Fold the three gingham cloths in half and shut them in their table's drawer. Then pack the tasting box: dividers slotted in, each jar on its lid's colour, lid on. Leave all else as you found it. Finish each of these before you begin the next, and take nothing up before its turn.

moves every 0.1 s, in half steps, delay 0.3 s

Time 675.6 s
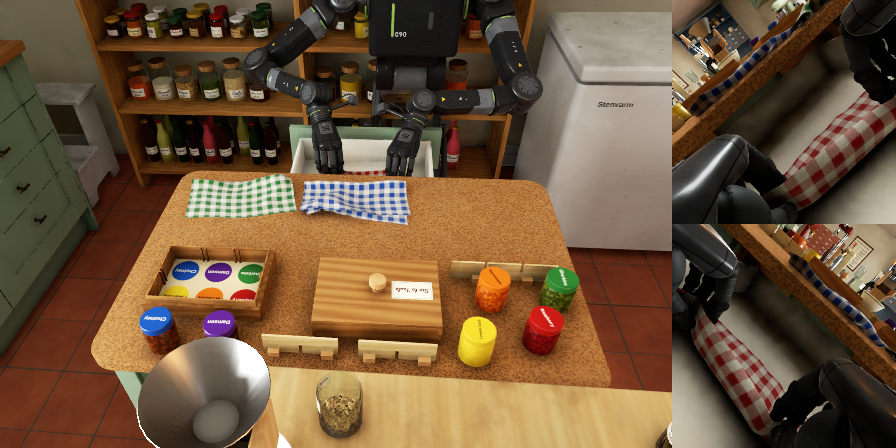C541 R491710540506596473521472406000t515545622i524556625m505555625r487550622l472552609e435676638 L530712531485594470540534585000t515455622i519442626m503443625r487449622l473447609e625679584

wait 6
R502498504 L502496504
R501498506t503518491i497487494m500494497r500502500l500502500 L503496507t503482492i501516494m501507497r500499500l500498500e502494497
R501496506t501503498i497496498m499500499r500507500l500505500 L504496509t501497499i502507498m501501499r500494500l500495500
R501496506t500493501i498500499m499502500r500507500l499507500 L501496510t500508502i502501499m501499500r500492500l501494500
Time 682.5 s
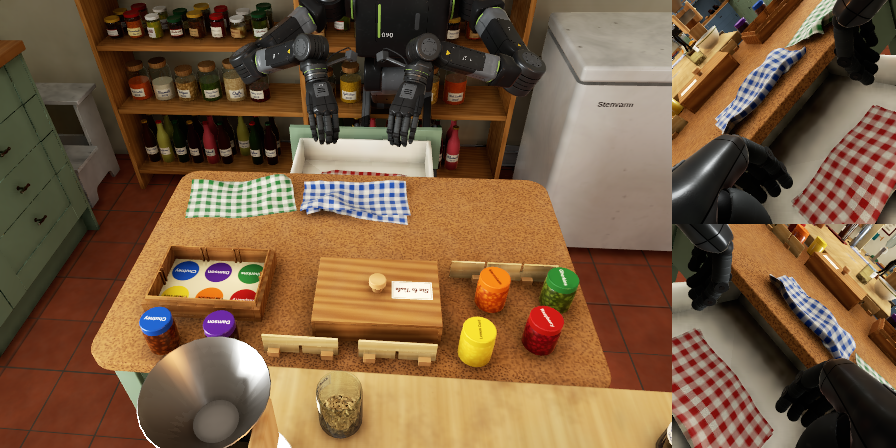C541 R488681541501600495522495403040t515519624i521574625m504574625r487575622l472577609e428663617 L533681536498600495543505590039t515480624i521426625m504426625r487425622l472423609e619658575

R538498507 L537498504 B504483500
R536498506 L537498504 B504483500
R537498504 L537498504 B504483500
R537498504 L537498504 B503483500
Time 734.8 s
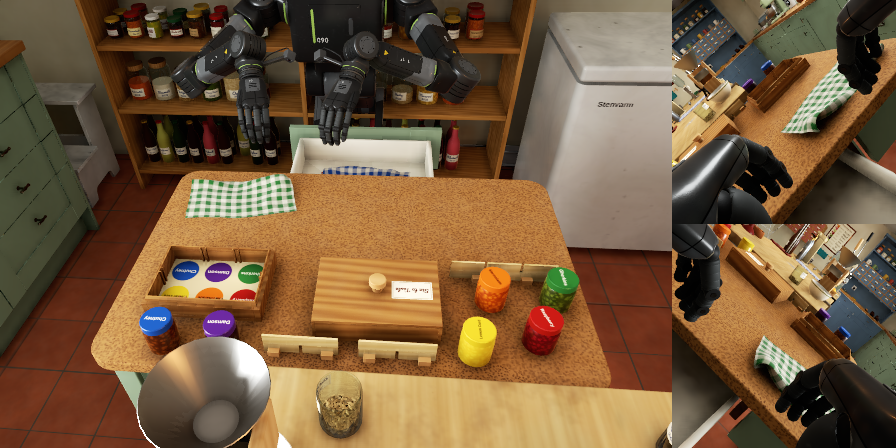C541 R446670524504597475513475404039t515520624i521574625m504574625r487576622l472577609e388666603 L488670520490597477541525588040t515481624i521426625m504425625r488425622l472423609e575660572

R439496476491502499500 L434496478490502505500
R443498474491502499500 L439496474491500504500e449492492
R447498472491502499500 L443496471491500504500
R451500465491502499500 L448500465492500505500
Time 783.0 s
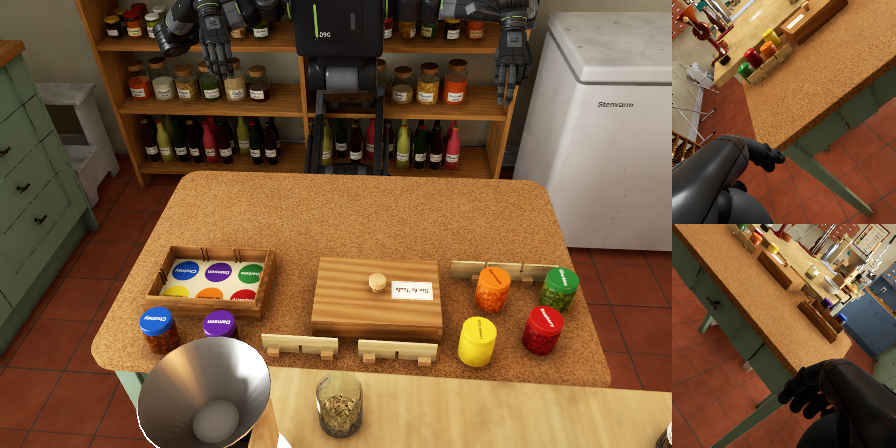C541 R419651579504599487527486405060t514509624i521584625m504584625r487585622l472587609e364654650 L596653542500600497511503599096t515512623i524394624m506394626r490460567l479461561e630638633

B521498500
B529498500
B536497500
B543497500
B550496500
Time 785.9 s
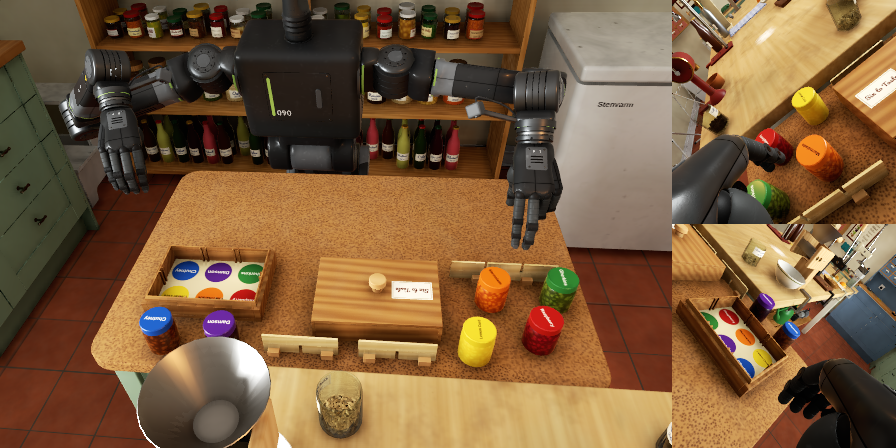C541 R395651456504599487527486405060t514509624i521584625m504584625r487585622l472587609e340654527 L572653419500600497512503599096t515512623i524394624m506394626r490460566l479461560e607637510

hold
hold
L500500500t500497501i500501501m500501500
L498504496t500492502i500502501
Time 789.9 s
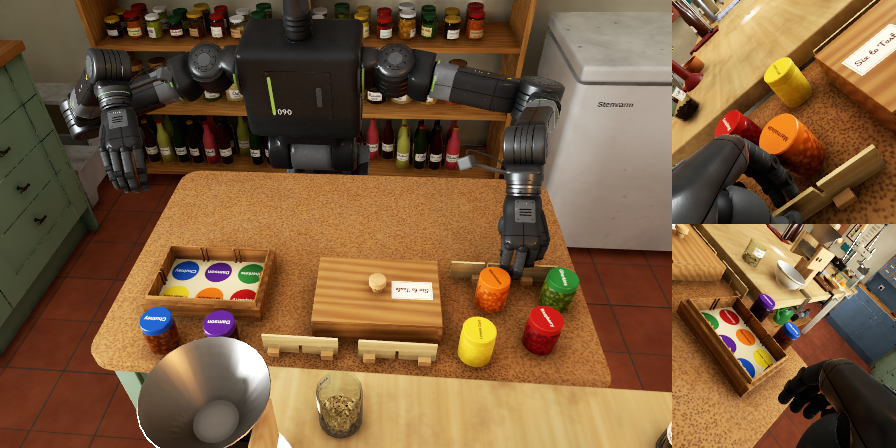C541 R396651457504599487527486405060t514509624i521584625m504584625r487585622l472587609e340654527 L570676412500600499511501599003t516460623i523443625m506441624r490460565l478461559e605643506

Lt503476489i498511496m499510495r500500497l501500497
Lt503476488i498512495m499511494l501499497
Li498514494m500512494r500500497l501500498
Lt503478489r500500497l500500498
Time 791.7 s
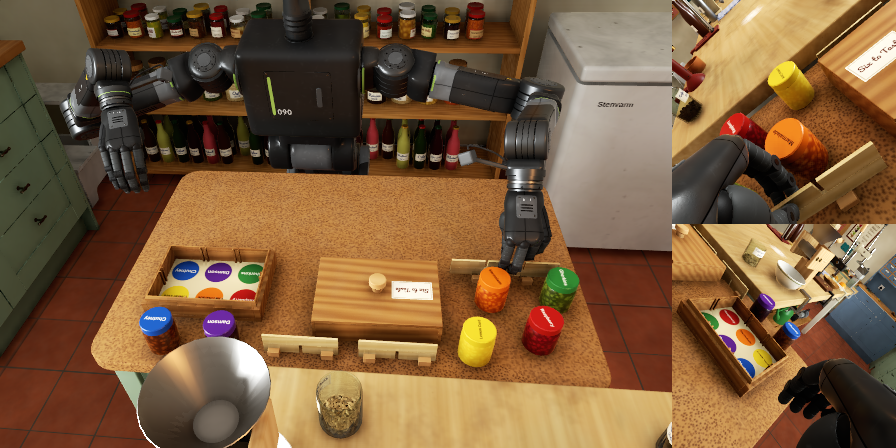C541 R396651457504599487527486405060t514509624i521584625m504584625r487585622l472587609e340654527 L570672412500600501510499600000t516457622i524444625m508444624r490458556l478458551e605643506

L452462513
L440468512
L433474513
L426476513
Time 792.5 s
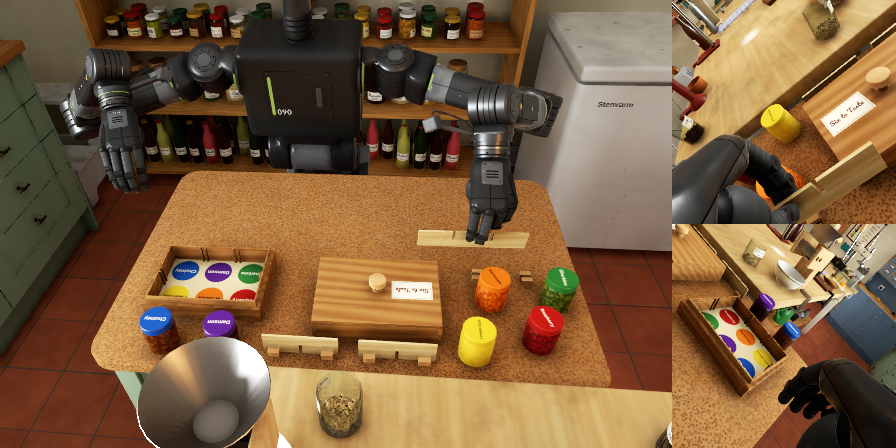C541 R395651457504599487527486405060t514509624i521584625m504584625r487585622l472587609e340654527 L552657416500600500510500600000t516457622i524444625m508444624r490458556l478458551e601643496

L428498509
L428496509
L429498508
L429498508
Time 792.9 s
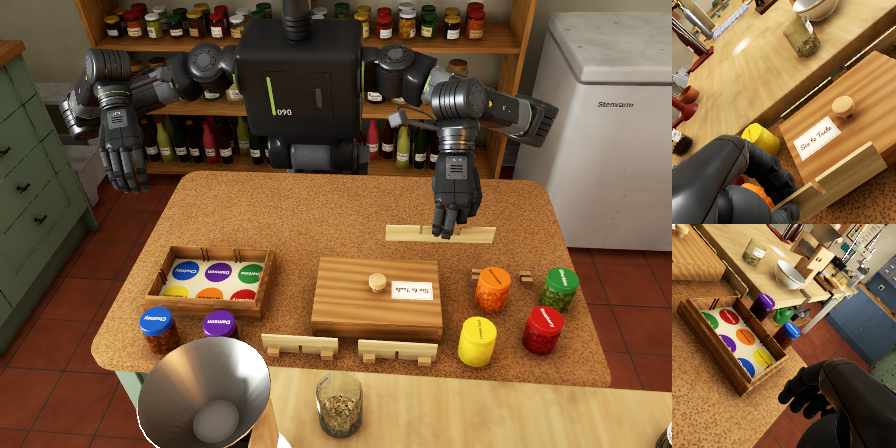C541 R395651457504599487527486405060t514509624i521584625m504584625r487585622l472587609e340655527 L538656418500600501510499600000t516457622i524444625m508444624r490458556l478458551e595644488

L427498507t503477489m498511495r500499500
L429496505
L429498505
L430498503
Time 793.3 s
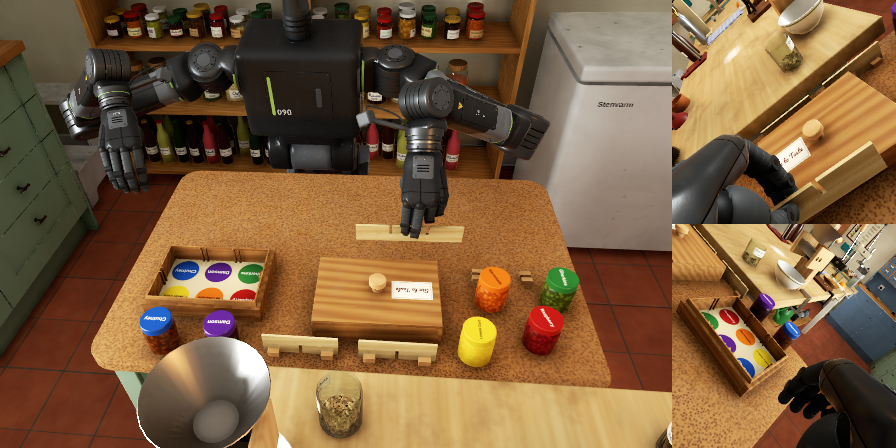C541 R395651457504599487527486405060t514509624i521584625m504584625r487585622l472587609e340655527 L524656419500600501510499600000t516457622i524444625m508444624r490458556l478458551e588645479

L427498504e450494459
L428498502
L428496502
L429498500e447484467
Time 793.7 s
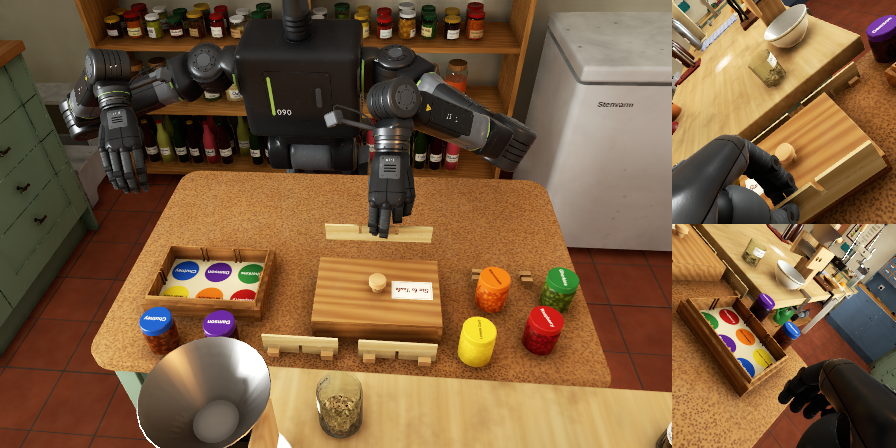C541 R395651457504599487527486405060t514509624i521584625m504584625r487585622l472587609e340654527 L511656420500600501510499600000t516457622i524444625m507444624r490457556l478458551e579646470

L427498499e451474469
L428498498499500502500e447476472
L427498499e443486471
L430498499
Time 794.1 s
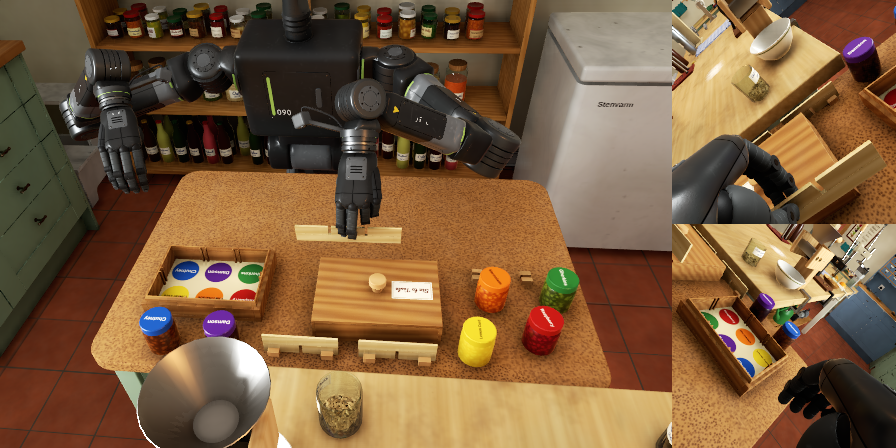C541 R395651457504599487527486405060t514509624i521584625m504584625r487585622l472587609e340654527 L497656420501600501510499600000t516457622i524444625m507444624r490457556l478458551e569644463

L430498499
L429498496
L431496497
L431498497
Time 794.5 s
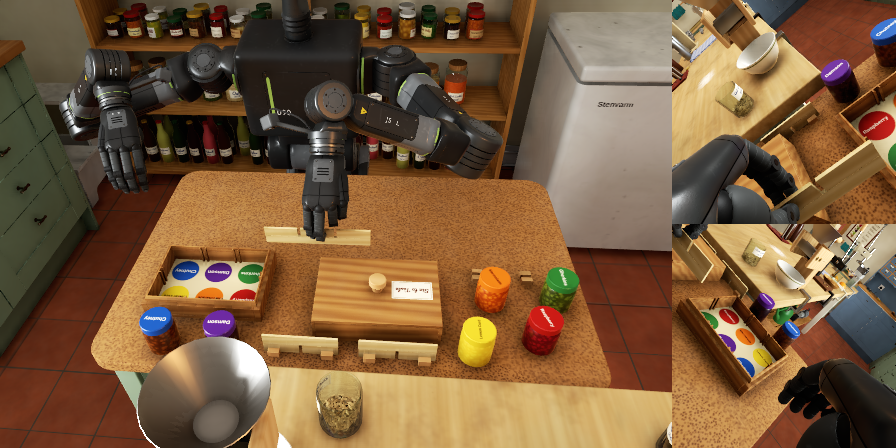C541 R395651457504599487527486405060t514509624i521584625m504584625r487585622l472587609e340655527 L483656419500600501510499600000t516457622i524444625m507444624r490457556l478458551e558640457

L431498497
L430498494
L429498493
L428500490e438474494
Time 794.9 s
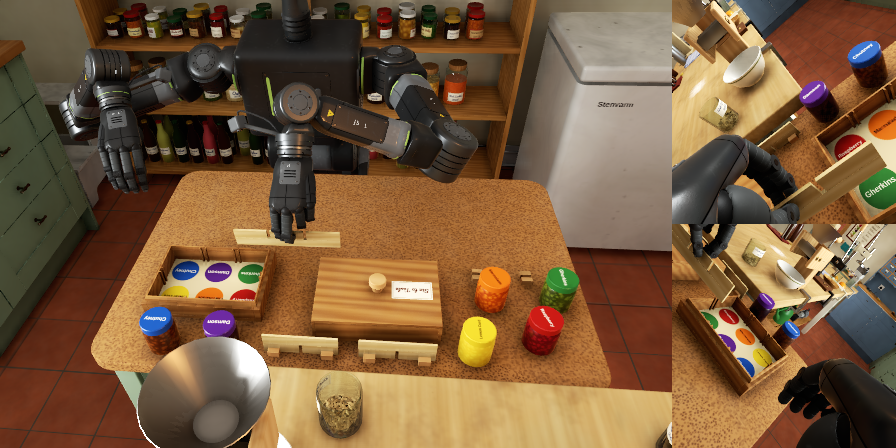C541 R395651457504599487527486405060t514509624i521584625m504584625r487585622l472587609e340654527 L469656418500600501510499600000t516457622i524444625m507444624r490457556l478458551e545639454

L426502489e440462498
L429502486e436468500
L430506487e432484503
L430508487
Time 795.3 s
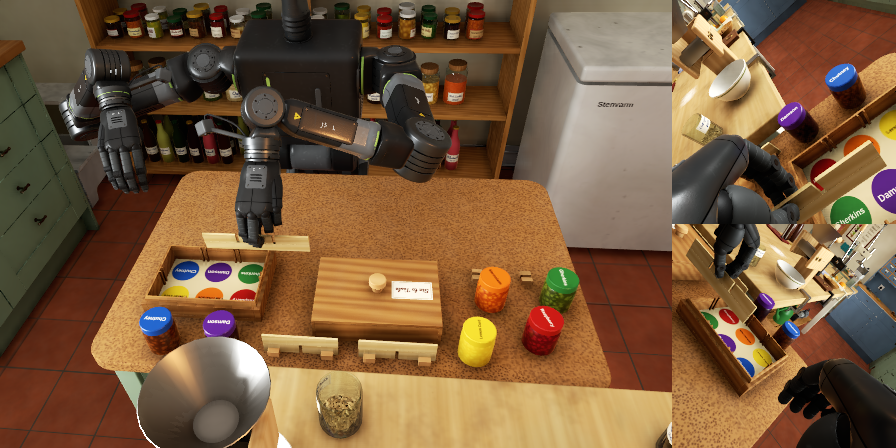C541 R395651457504599487527486405060t514509624i521584625m504584625r487585622l472587609e340655527 L455656416500600501510499600000t516457622i524444625m507444624r490457556l478458551e533637452

L436510489
L441512492
L458518495
L472522499e474498505
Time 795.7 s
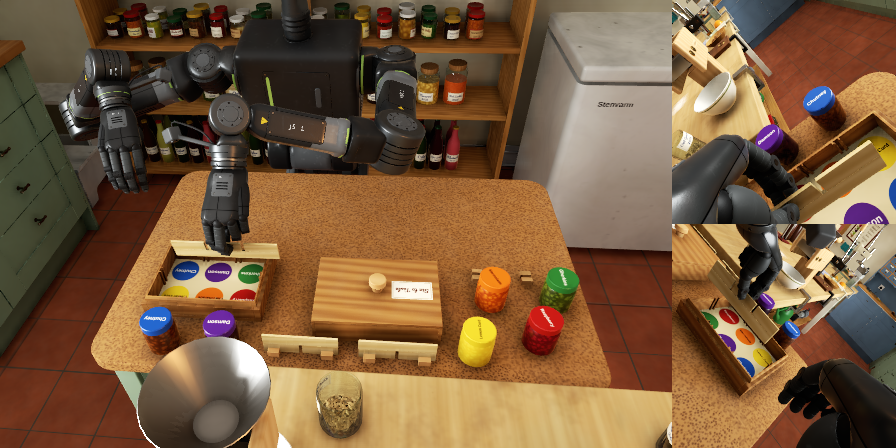C541 R395651457504599487527486405060t514509624i521584625m504584625r487585622l472587609e340654527 L441658413500600501510499600000t516457622i524444625m507444624r490457556l478458551e521632452

L488516500
hold
L502498501
hold
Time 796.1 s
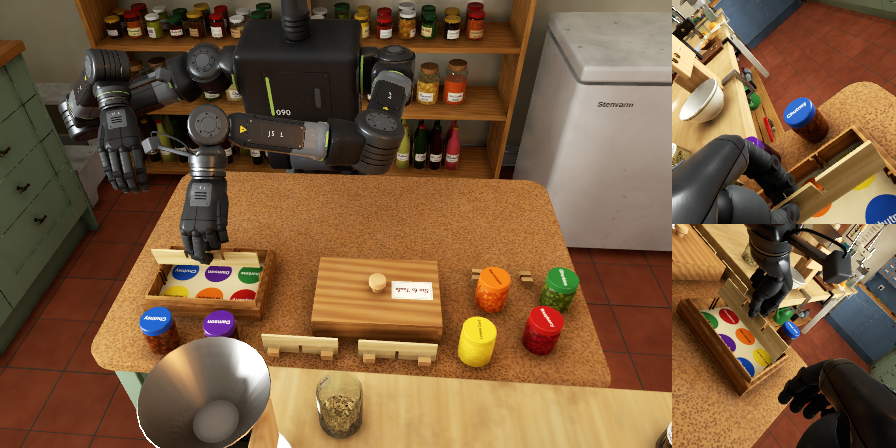C541 R395651457504599487527486405060t514509624i521584625m504584625r487585622l472587609e340654527 L433662412500600501510499600000t516457622i524444625m507444624r490457556l478458551e512632453

hold
hold
hold
L506498501
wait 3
L502498504497500501500
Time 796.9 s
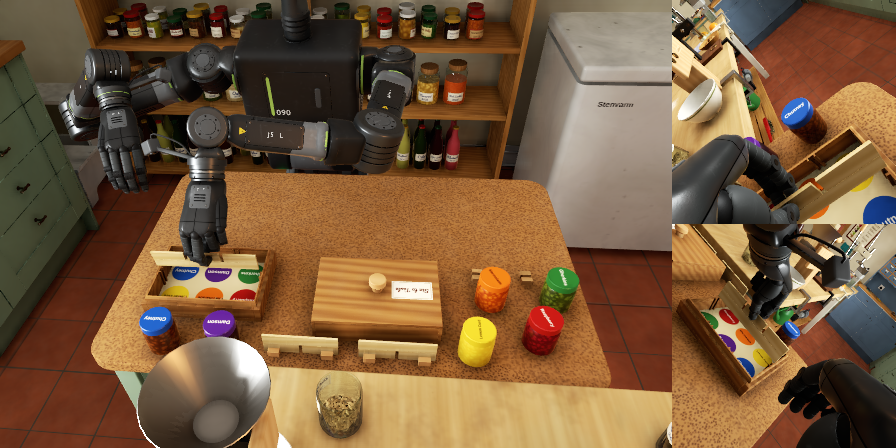C541 R395651457504599487527486405060t514509624i521584625m504584625r487585622l472587609e340654527 L433662412500600500510500600000t516457622i524444625m507444624r490457556l478458551e512632453

L502498504496500500500
L504500505493502500500
L504502505490502501500
L503504507487502501500
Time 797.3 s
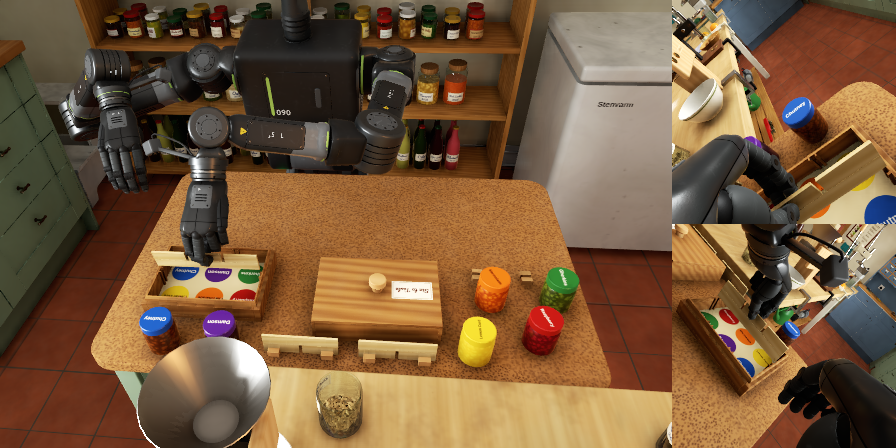C541 R395651457504599487527486405060t514509624i521584625m504584625r487585622l472587609e340654527 L434662412500600500510500600000t516457622i524444625m507444624r490457556l478458551e512632453

L503502507487500501500
L503502507488500500500
L503502507488500500500
L504502505490502501500
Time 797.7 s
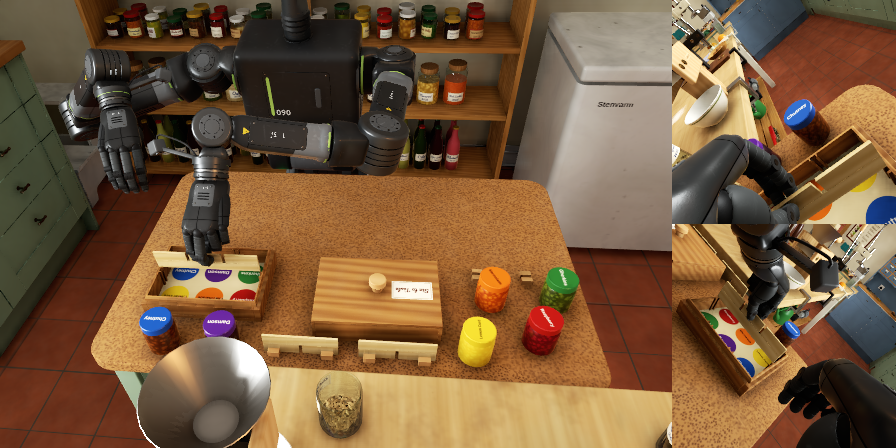C541 R395651457504599487527486405060t514509624i521584625m504584625r487585622l472587609e340654527 L434663412499600493511507599000t516457622i524444625m507444624r490457556l478458551e514633453

L502500504493502500500
L503498502
hold
hold
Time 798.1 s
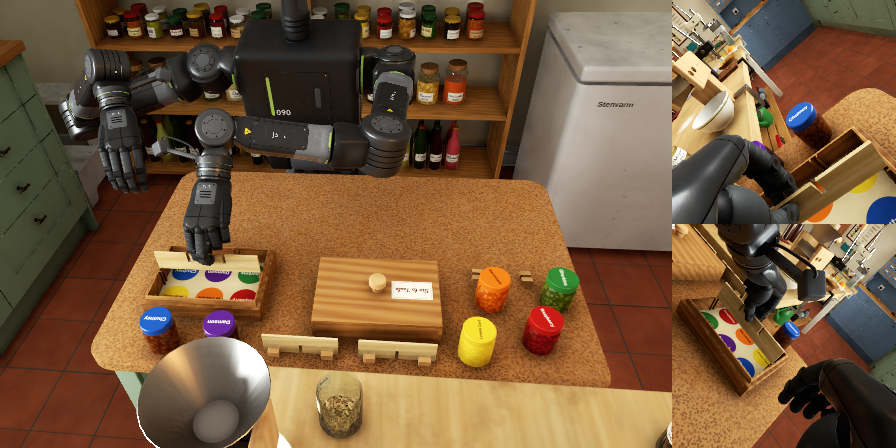C541 R395651457504599487527486405060t514509624i521584625m504584625r487585622l472587609e340654527 L434664413499599486511514598000t516457622i524444625m507444624r490457556l478458551e515634453

hold
L502498501499498502500t504477488i497515493m498510495
hold
L502500501
L502500501
L502502501
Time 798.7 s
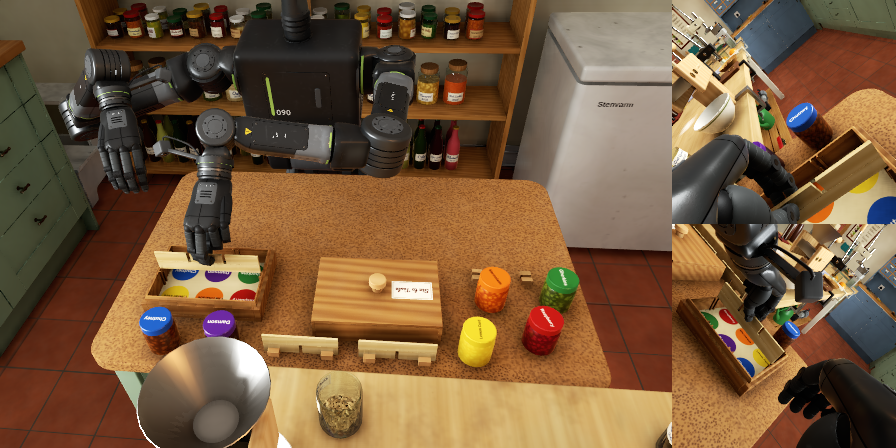C541 R395651457504599487527486405060t514509624i521584625m504584625r487585622l472587609e340654527 L434664413499599485511515598000t516457622i524444625m507444624r490457556l478458551e516634453

L503502502
L503502502
L503502502
L502504501
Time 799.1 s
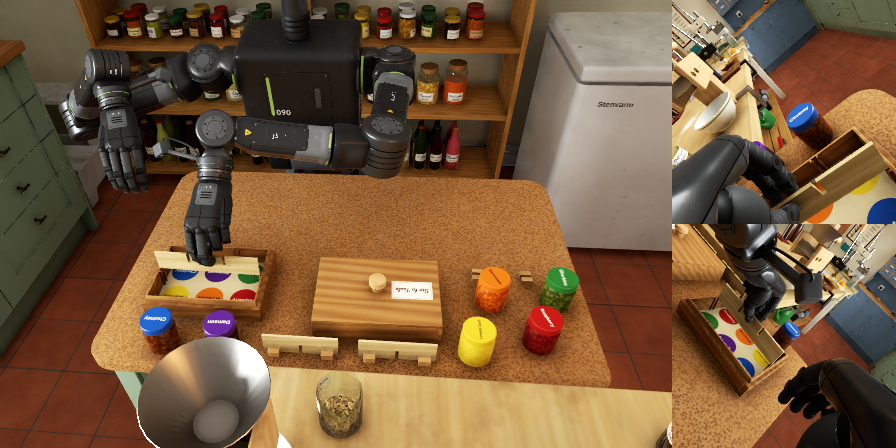C541 R395651457504599487527486405060t514509624i521584625m504584625r487585622l472587609e340654527 L434664413499599485511515598000t517457622i525444624m505443624r490457556l478458551e515634453

L502504501
L502504501
L502504501
L501506503
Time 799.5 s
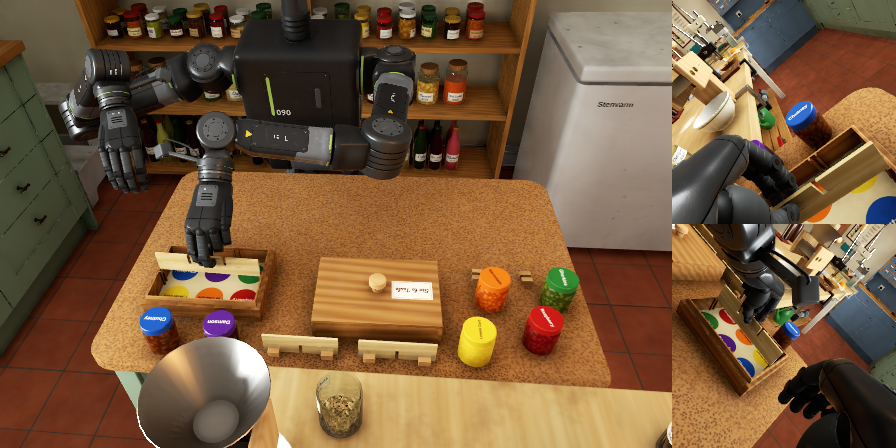C541 R395651457504599487527486405060t514509624i521584625m504584625r487585622l472587609e340654527 L434665413499599485511515598000t517457622i525444624m505444624r490457556l478458551e516635453

L502508504
L502508504
L503508502
L502508501
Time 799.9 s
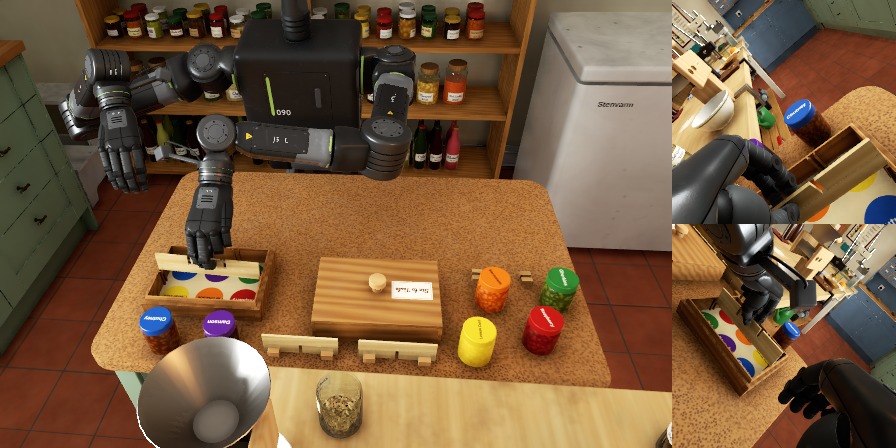C541 R395651457504599487527486405060t514509624i521584625m504584625r487585622l472587609e340654527 L434667413499599485510515598000t517457622i525444624m505443624r490457556l478458551e516636453

L502508501t503478489i495516493
L502508501
L502506501
L502508501
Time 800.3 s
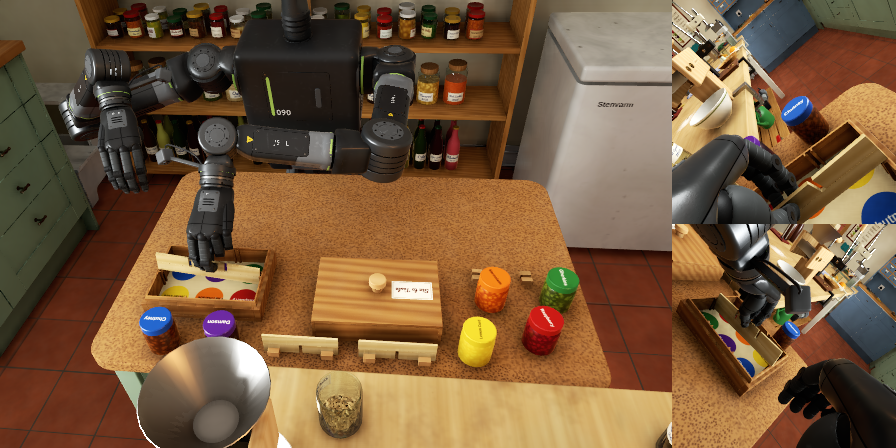C541 R395651457504599487527486405060t514509624i521584625m504584625r487585622l472587609e340654527 L434669413499599485510515598000t517457622i525444624m505443624r490457556l478458551e516637453

L502510501
L502498501500500500500
hold
hold
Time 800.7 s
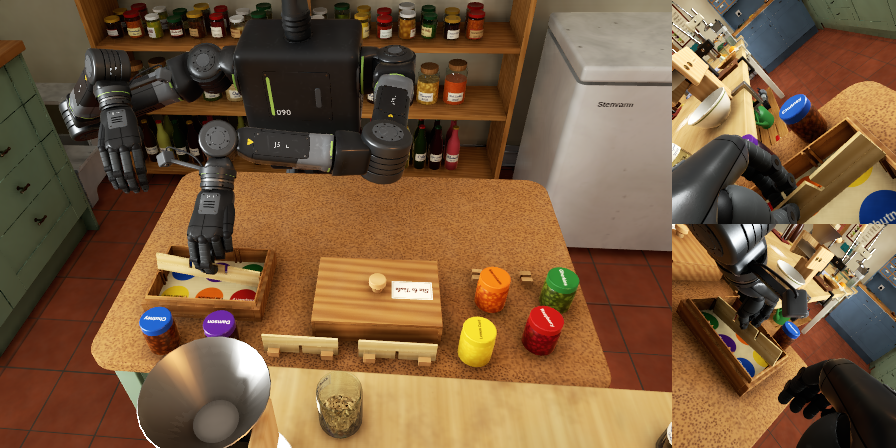C541 R395651457504599487527486405060t514509624i521584625m504584625r487585622l472587609e340654527 L434670413499599484510516598000t517457622i525444624m505443624r490457556l478458551e516638453

hold
hold
hold
L502496501499500497500
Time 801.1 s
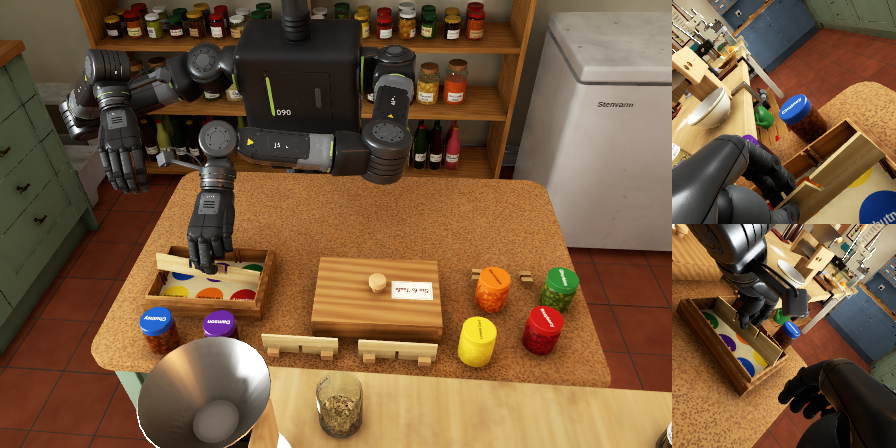C541 R395651457504599487527486405060t514509624i521584625m504584625r487585622l472587609e340655527 L434670413498599485510515598000t517457622i525444624m505444624r490457556l478458551e516638453

hold
L502492501499500494500
L502490501499500494500
L501488503498500492500t502478489
L501490503498500492500
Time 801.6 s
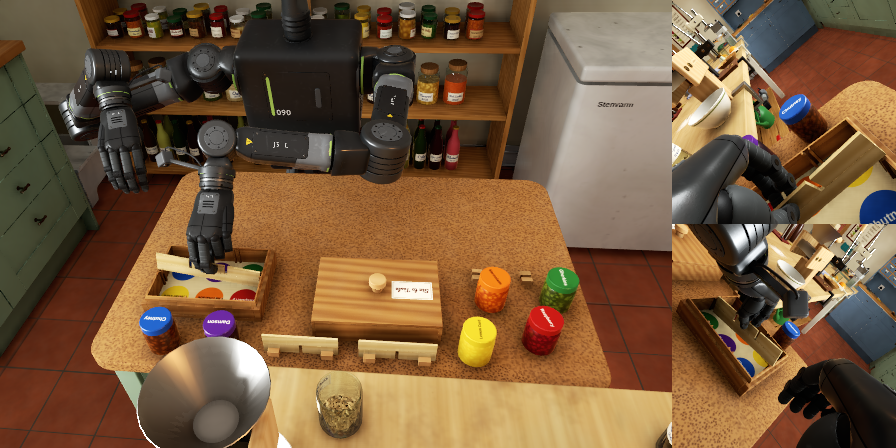C541 R395651457504599487527486405060t514509624i521584625m504584625r487585622l472587609e340655527 L434669413500599485511515598000t517457622i525444625m505444624r490457556l478458551e516638453

L503490502498500492500
L503492502498498492500
L503492502498498492500e489484503
L502492501498500492500e489478503
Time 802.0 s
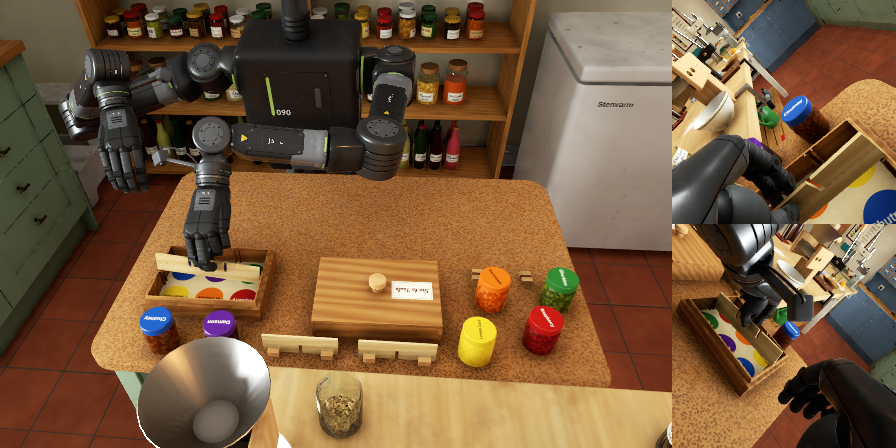C541 R395651457504599487527486405060t514509624i521584625m504584625r487585622l472587609e340654527 L434668413504599483511516598000t517457622i525444625m505444624r490457556l478458551e514636453

L502492501499500494500i495517492e489474503
L502494501499500494500e493478503
Le496486502
Lt502478489i501516493
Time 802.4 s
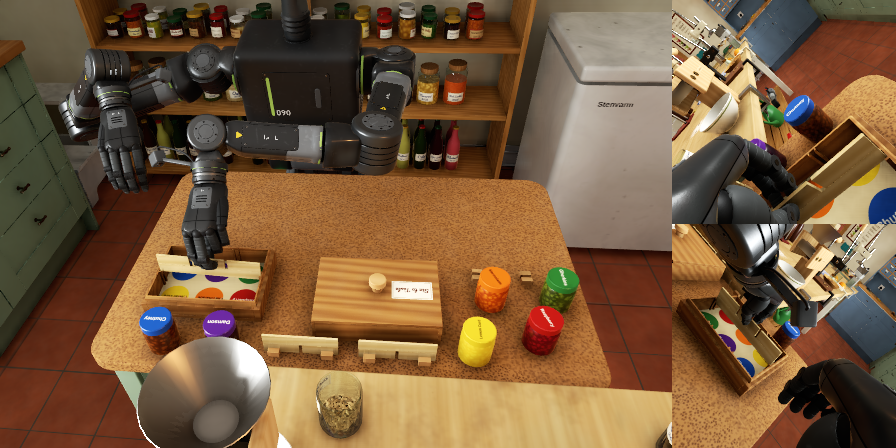C541 R395651457504599487527486405060t514509624i521584625m504584625r487585622l472587609e340655527 L434667413510598483512516598000t517457622i524444625m505444624r490457556l478458551e512633453

hold
hold
hold
Lt500478489i495517492
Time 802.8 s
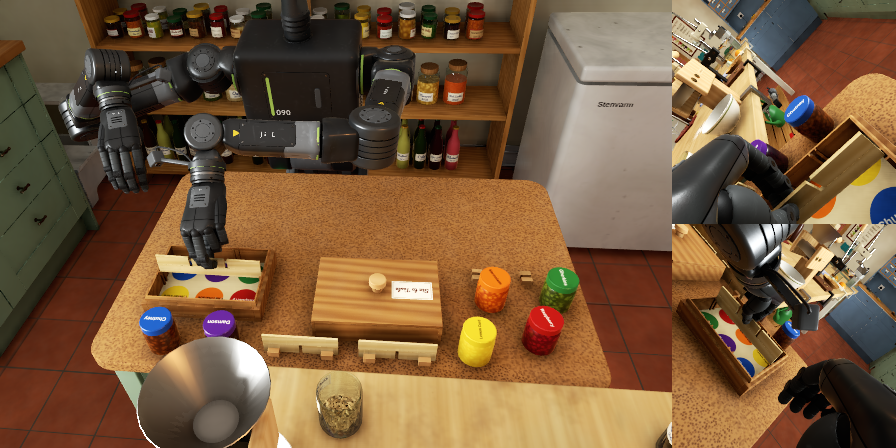C541 R395651457504599487527486405060t514509624i521584625m504584625r487585622l472587609e340655527 L434666413511598482512516598000t517457622i522444625m505444624r490457556l478458551e511630454

L502500504
L503504502e497490501
L503508502i499516492e494486501
L502506501501500498500e493482503
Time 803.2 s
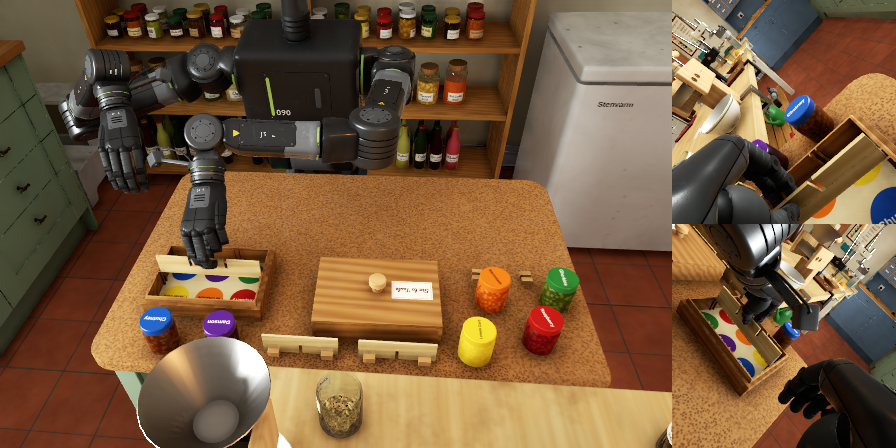C541 R395651457504599487527486405060t514509624i521584625m504584625r487585622l472587609e340655527 L434666413511598482512516598000t516457622i522444625m505444624r490457556l478458551e511630454

L502506501
L503508502499500497500
L503508502
L503508502
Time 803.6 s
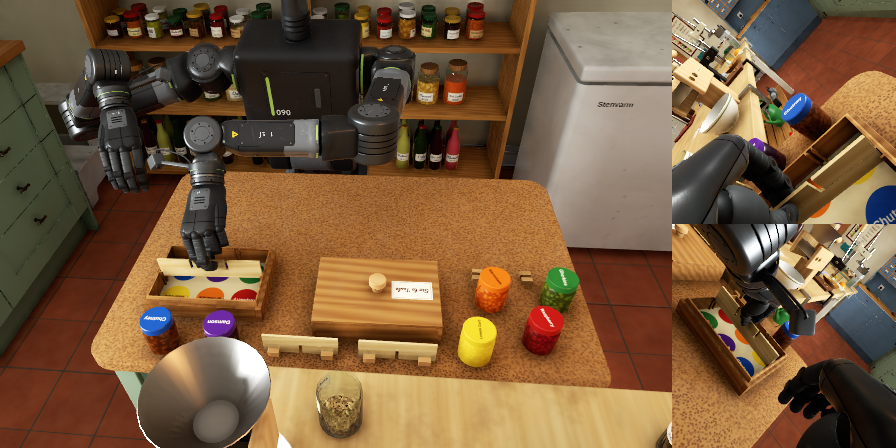C541 R395651457504599487527486405060t514509624i521584625m504584625r487585622l472587609e340654527 L434668413512598483512516598000t515457622i521444624m505444624r490457556l478458551e511628454

L502506501
L503508502
L503508502t500479490i499516493
L503508502
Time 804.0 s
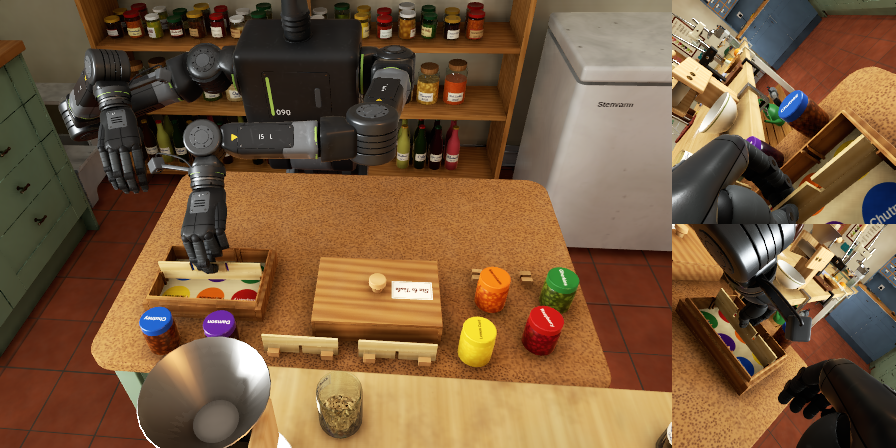C541 R395651457504599487527486405060t514509624i521584625m504584625r487585622l472587609e340654527 L434670413513597482512516598000t515457622i521444624m505444624r490457556l478458551e511628454

L503506502
L503506502
L503506502
L503508499
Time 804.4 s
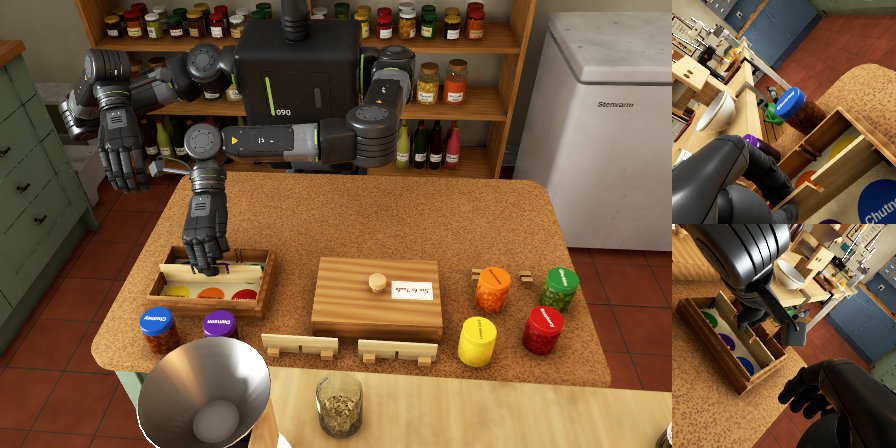C541 R395651457504599487527486405060t514509624i521584625m504584625r487585622l472587609e340654527 L434672413513598482512516598000t515457622i521444624m505444624r490457556l478458551e511629454

L503506499
L502506501
L502506504
L502508504
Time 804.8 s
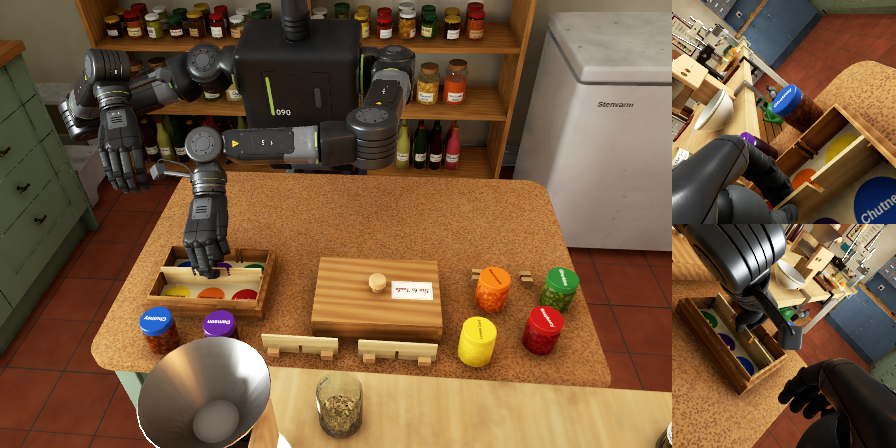C541 R395651457504599487527486405060t514509624i521584625m504584625r487585622l472587609e340654527 L434673413513598482512516598000t515457622i520444624m505444624r490457556l478458551e511630454

hold
hold
L502498501500500500500
hold
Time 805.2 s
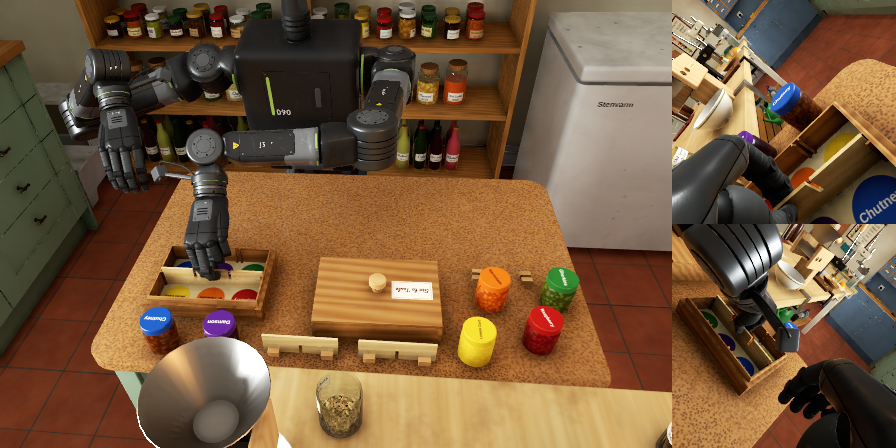C541 R395651457504599487527486405060t514509624i521584625m504584625r487585622l472587609e340654527 L434674413513597482512517598000t515457622i520444624m505444624r490457556l478458551e511631454

hold
hold
hold
hold
